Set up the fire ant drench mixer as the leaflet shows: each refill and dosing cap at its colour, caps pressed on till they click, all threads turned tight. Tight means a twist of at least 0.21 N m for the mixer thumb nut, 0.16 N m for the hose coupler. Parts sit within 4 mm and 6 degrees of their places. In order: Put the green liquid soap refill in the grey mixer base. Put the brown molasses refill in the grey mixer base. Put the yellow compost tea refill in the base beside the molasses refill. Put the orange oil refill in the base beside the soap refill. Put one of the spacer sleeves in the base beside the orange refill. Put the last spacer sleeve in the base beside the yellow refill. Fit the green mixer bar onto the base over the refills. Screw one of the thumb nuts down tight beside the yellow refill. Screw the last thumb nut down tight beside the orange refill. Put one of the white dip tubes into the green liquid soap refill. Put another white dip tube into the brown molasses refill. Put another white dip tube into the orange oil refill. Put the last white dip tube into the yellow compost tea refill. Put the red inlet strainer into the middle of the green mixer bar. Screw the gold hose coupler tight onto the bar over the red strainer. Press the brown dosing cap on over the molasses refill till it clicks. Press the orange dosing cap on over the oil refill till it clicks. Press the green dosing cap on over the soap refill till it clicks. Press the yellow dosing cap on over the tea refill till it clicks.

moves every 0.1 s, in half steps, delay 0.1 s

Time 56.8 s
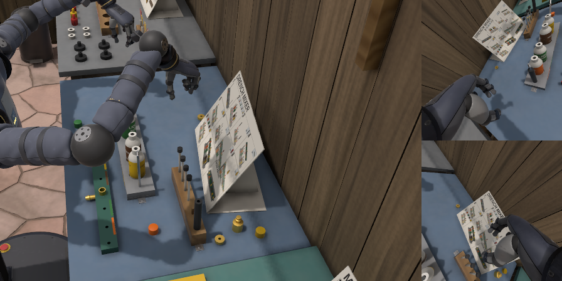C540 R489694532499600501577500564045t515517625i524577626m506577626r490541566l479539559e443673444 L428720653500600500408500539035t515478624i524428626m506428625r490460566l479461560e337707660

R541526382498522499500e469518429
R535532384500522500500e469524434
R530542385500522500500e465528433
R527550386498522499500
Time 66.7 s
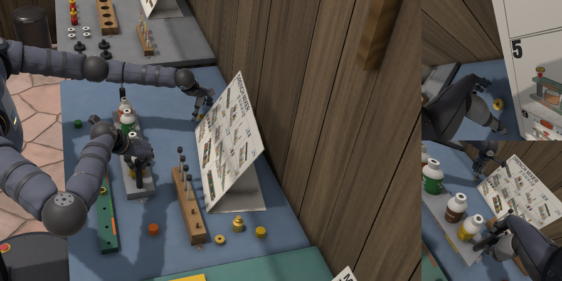C540 R457752516501600504579497561012t515532624i524560626m506559625r490543556l478542551e432697418 L506772619500600500446500416096t515512623i521395624m504394626r487398622l471403606e411720602

Rt501510497i498494498m500496499 L498486499t500492501i500508501m500508499r500508500l501507503
R500496500t501500500i500501500m500499500 L497460498t500489501i500512501m500512500r500512500l500511505
Rt501499500i500502500m500501500 L488430493500502500500t500485501i500513501m500512500l500505502
R497496501t501498500i500503500m500503499 L472406484500506500500t500488500i500511500m500512500r500510500l500503501e482488554
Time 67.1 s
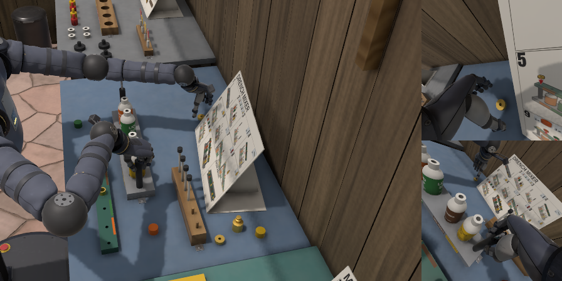C540 R457751516501600504579497561015t515531624i524562626m506560626r490543556l478542551e431697418 L506766618500600500446500416084t515503624i521405626m504403625r487405622l472409609e411719604

R497486501t500497500i500504500m500504500 L455396474498508499500t500496500i500501500m500501500r500505500l500499500e476488565
R499464502t500493500i500508500m500509500r500499502l500499501 L439398462498510499500t500489500i500505500m500504500r500506500l500501500
R505438496500504500500t500485500i499515500m500516500r500498506l501497503 L427410451497512501500t500499500i500499500m500501500
R513414489500510500500t500485500i499515500m500516500r500499504l500499504 L420422439496514500500t500491500i500504500m500504500
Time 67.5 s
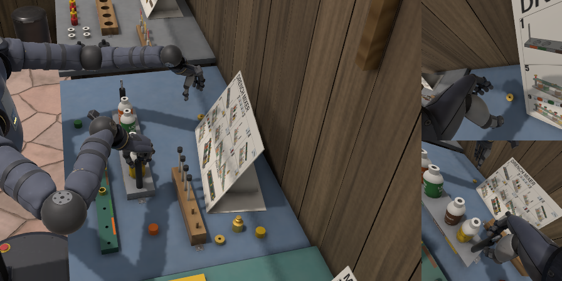C540 R457746516501600504580497560027t515526625i525568626m506567625r490542557l478541551e431695418 L495744611502600500440501420065t515491625i521412626m504410625r487412622l473411609e406718616

R534410473500524500500t500490500m500511500r500499503l500499503 L416434430497516498500t500502500i500501500m500503500
R561422455497544501500r500499505l500501504 L412444424497518498500t500495500i500502500m500501500
R583446442497558501500l501499504 L414456418496520500500t500504500m500501500e488494521
R595474432499566502500r500500504l501499504 L417464412496520500500m500501500e495464525
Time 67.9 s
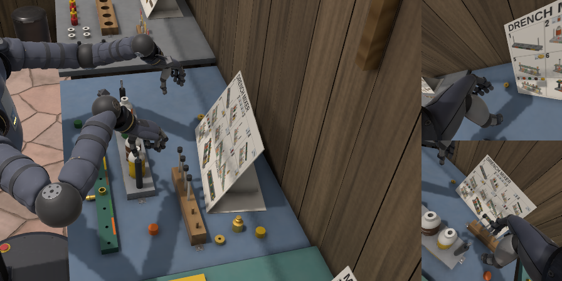C540 R467728508502600504592497539052t515513625i524581626m506580625r490540563l478540556e430688417 L476730595505600497431501428060t515489625i521414626m504413625r487413622l473412609e401720623

R599496428499570502500 L419472404496520500500e501444522
R599512428497570501500 L419480400496520500500e506436513
R598528430497570501500 L423488398496520500500e512432503
R597542432497568501500e525504533 L428496393496520500500e518430489
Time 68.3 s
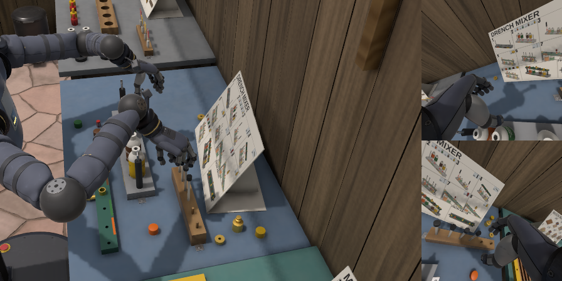C540 R489727493501600502599499487053t515513625i524581626m506581625r490540566l479539559e432687419 L458725574507600494421502439063t515492625i521414626m504414625r487413622l473412609e401710628

R594554434497566501500 L433504389495520501500e525424473
R588566436497562501500 L438512388495520501500e527418462
R578580441497556501500 L443520386496520500500e529420445
R571592446498550499500 L446528386496520500500e529418431
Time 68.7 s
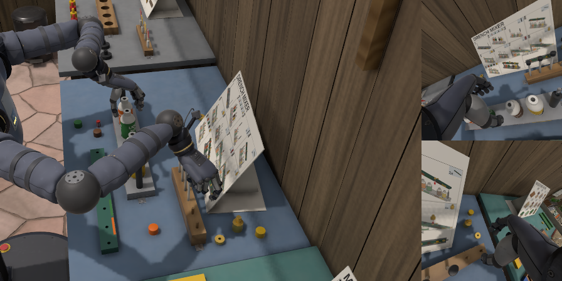C540 R509740478500600501581501442053t515513625i524581626m506581625r490540566l479539559e438689427 L444727550507599490413501452063t515492625i521414626m504414625r487413622l473412609e406693622

R559598458498540499500 L452538387494520499500e527428418
R541602469498528499500 L459548388496518500500e532474410
R524594482498518499500 L466560395496516500500e534520406
R512580491498510499500 L472574401496516500500e530552416
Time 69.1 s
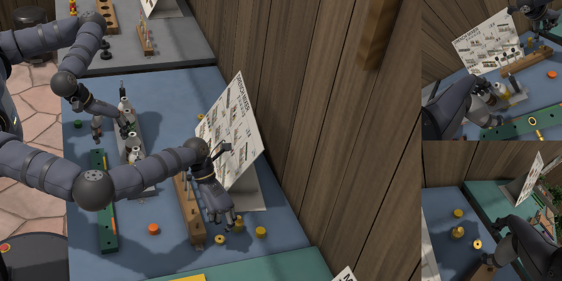C540 R520758471499600501564501423053t515513625i524581626m506581625r490540566l479539559e443697436 L435734527506599487407501463063t515492625i521414626m504414625r487413622l473412609e412680605

R506560497 L480582415496514500500e523582425
R500540500e500512507 L487590435496510500500e512614447
R499522502e501512503 L491586456496506500500e498622467
L494578478498504499500e489612487
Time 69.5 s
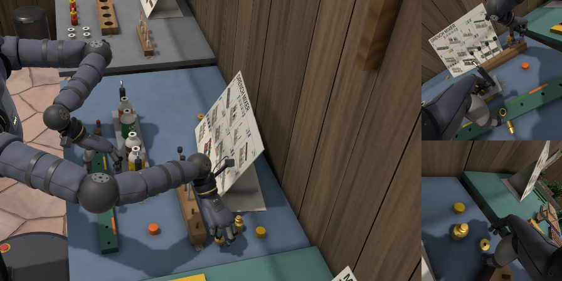C540 R521772469500600500561500420053t515513625i524581626m506581625r490540566l479539559e445703440 L430755507504599484404500473063t515492625i521414626m504414625r487413622l473412609e418698588

L498560492e486584496
L500540500e487554502
R498500499 L499524502e494526503
Le497510501
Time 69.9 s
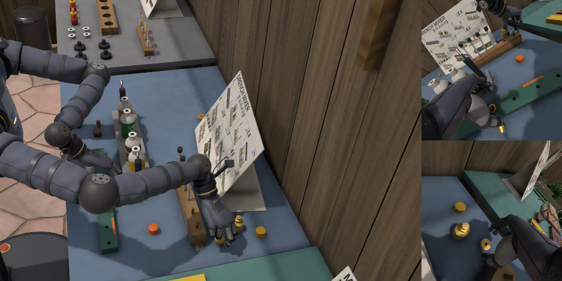C540 R522773470500600500561500421053t515513625i524581626m506581625r490540566l479539559e445704440 L430766505504599484403500474063t515492625i521414626m504414625r487413622l473412609e415717586

hold
hold
hold
L500518500e493524500
L498536499e485550503
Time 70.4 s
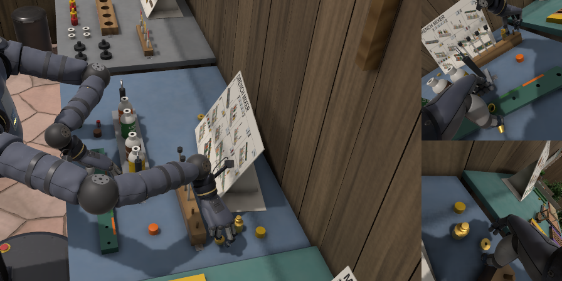C540 R521773469500600500561500421053t515513625i524581626m506581625r490540566l479539559e445704440 L430767505505598483403500474063t515492625i521414626m504414625r487413622l473412609e415718586

L497542501e479558504
L497540501e477554503
L497534501e481542505
L499524502e486528504
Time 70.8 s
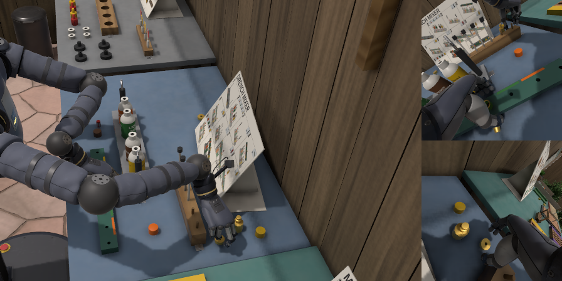C540 R522773469500600500561500421053t515513625i524581626m506581625r490540566l479539559e445704440 L430775505504598483403500474063t515492625i521414626m504414625r487413622l473412609e411729587

Le492516502
L500502500
L498502499499500502500
hold
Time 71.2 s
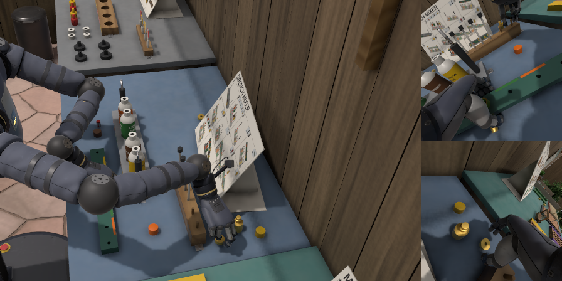C540 R521773469500600500561500421053t515513625i524581626m506581625r490540566l479539559e445704440 L430778505505598483403500474063t515492625i521414626m504414625r487413622l473412609e409733587

Lt500497500i500503500m500504501r500504500l500504500
Lt500496500m500505500r500505500l500505500
Li500503500r500505500l500505500
Lt500496500i500504500m500505500r500505500l500505500
Lt500496500m500505500r500505500l500505500
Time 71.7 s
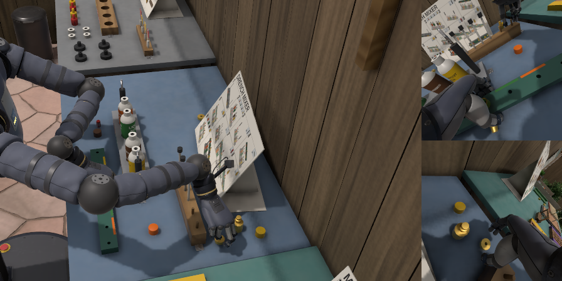C540 R521773469500600500561500421053t515513625i524581626m506581625r490540566l479539559e445704440 L430778505505598483403500474057t515489625i521417626m504417625r487418622l473417609e409733587

Lt500496500i500504500r500505500l500505500
Lt500496500i500505500m500505500r500505500l500505500
Lt500496500i500505500m500505501r500505500l500505500
Lt500501500i500506500m500505501r500505500l500505500
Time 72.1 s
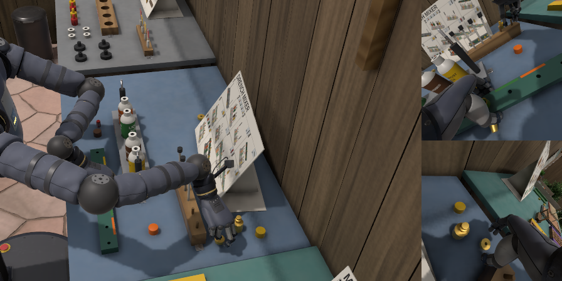C540 R521773469500600500561500421053t515513625i524581626m506581625r490540566l479539559e445704440 L430778505505598483403500474050t515486625i521421626m504420625r487424622l473423609e409733587

Li500506500m500505500r500500499l500505500
Li500507500m500506500l500499500
Li500501500r500499500
Li500500499m500505500
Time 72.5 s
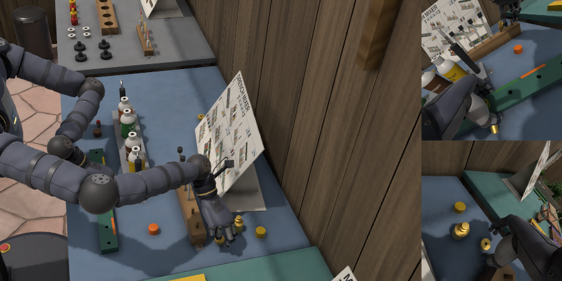C540 R521773469500600500561500421053t515513625i524581626m506581625r490540566l479539559e445704440 L430778505505598483403500474047t515488625i521427626m504425625r487425621l473427609e409733587

Lm500505500
Lt500498500i500503500m500501500
Lt500486498i500509499m500503499r500502500
Lt501474495i500514497m500506498r500503499l500501500
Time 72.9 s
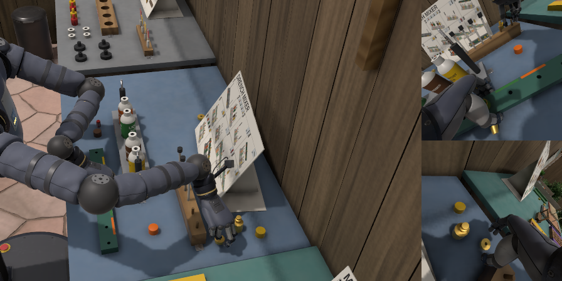C540 R521773469500600500561500421053t515513625i524581626m506581625r490540566l479539559e445704440 L430778505505598483403500474045t515488625i521427626m504427626r487425622l473425609e409733587

Lt502466491i500518495m500509497r500505499
hold
Lt502467492i499520495m500510498l500501500
hold
Ll500501500
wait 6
L498476499e499502497
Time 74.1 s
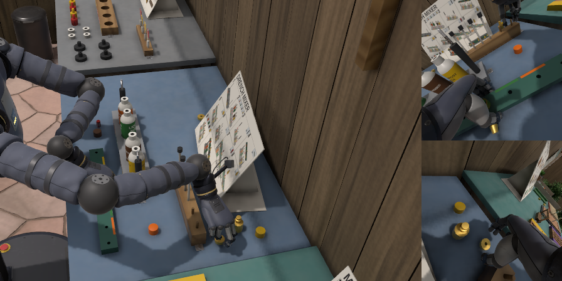C540 R521773469500600500561500421053t515513625i524581626m506581625r490540566l479539559e445704440 L430778505505598483403500474042t515485624i521428626m504427625r487427621l473426609e409733587

L500444500
L501408503500504500500
L500384507500510500500e529430505
L505374515500522500500e539380532
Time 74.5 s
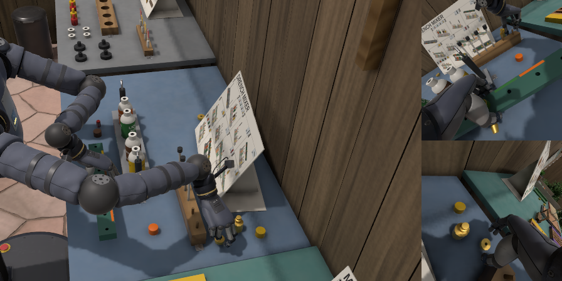C540 R522773469500600500561500421053t515513625i524581626m506581625r490540566l479539559e445704440 L429764505504598483403500477042t515485624i521428626m504427626r487427621l473427609e410731587

L508374526500536500500m500510496r501504499l500501500e530344559
L510378538500552500500e505362591
L511386548500566500500e479410608
L513404554499574502500e464452611
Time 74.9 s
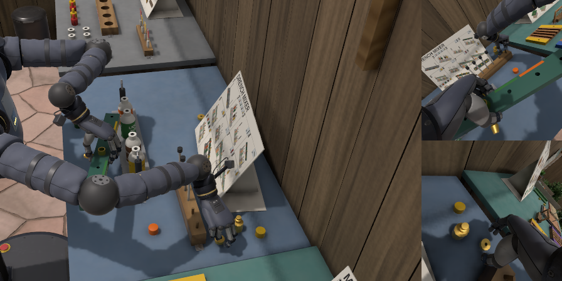C540 R522773469500600500561500421053t515513625i524581626m506581625r490540566l479539559e445704440 L431737512499599483400500509042t516485625i520428626m503428625r488428621l473427609e415703600

L514422556499576502500l500502500
L515436555500576500500
L516446553500576500500
L516458553499576502500
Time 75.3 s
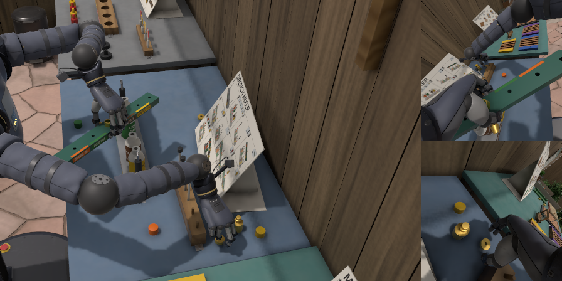C540 R522773469500600500561500421053t515513625i524581626m506581625r490540566l479539559e445704440 L433721524489599487421499562042t516485625i520428626m503428625r488428621l473428609e407696620

L516464553497576501500
L516470553498578499500
L514476552500578500500
L512482551500576500500
